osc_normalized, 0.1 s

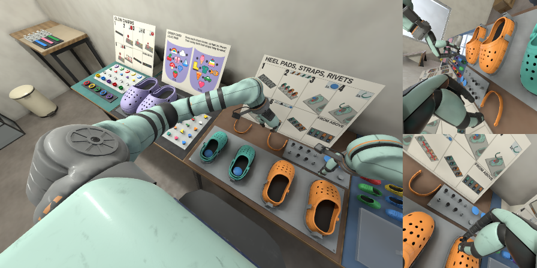R 435 -176 124, -24 3 -97, 93 -28 -24, 1, tips 13 29 105, 13 49 106, 6 37 55. L 512 33 121, 36 -7 -93, 14 99 -2, 13, tips 13 -21 104, 13 -56 105, 6 -37 62. Base. Camera 95 43 594, 43 35 -83, 57 -82 -5

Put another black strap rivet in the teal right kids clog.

[-0.084, 0.069, 0.008, 0.118, 0.001, 0.020, 1.00, 0.000, 0.000, 0.000, 0.000, 0.000, 0.000, 0.000, 0.000, 0.000, 0.058, -0.133, -0.020, -0.003, -0.070, -0.029, 0.78, 0.000, 0.031, 0.008, 0.000, -0.023, 0.008, 0.005, 0.005, 0.011, 0.000, 0.000, 0.000]
